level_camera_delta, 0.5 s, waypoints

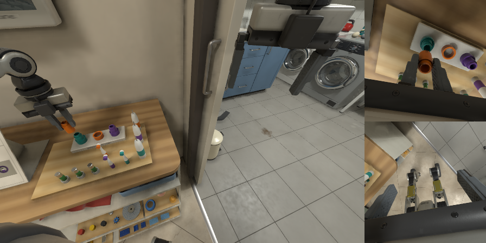R 162 135 245, 0 100 0, 98 0 -22, 110. L -400 331 323, 0 100 0, 88 0 48, 25. Base. Camera 1303, 0 70 71, 100 0 0

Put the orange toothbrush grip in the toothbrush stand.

R500500500 L555532527501519500477 B500500500
